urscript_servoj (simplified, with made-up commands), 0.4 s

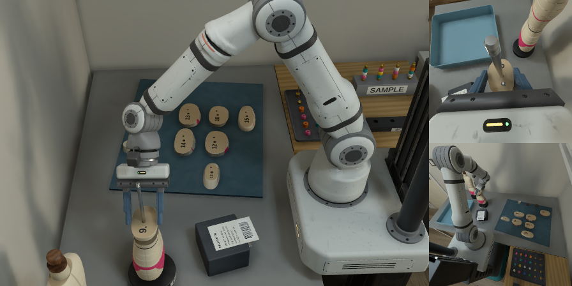R joints -3 24 114 53 52 57, 537 164 235, 2 63 -77, 100 -3 0, 58. Torso joints 538. Base. Camera 404 871 1153, -2 -72 -70, -100 4 0
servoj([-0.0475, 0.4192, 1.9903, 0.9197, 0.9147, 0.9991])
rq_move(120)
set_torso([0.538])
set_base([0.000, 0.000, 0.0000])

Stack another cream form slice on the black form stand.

servoj([-0.0482, 0.4647, 2.0002, 0.9502, 0.8769, 0.9452])
rq_move(144)
